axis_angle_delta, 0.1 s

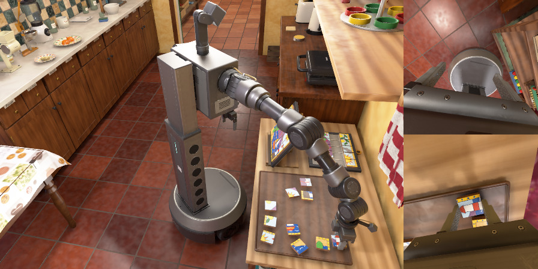R 85 -880 747, 0 0 -100, -68 -73 0, 49. L 294 117 643, 0 0 -100, 0 -100 0, 110. Base. Camera -652 -1136 1826, 39 68 -63, 83 -55 -7

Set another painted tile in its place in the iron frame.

right position: 0.0 -0.1 0.3; rotation: -0.58 -0.59 -0.56 0.1; gripper: 4.4
left position: 0.0 0.0 0.0
base: 0.0 0.0 0.0
